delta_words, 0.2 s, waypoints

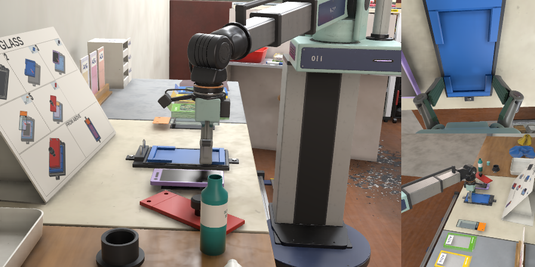R 21 367 1029, 0 100 0, 3 0 100, 96. Camera 381, 1 29 96, 100 -2 0

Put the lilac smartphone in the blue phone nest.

R up 15 tipaway 0
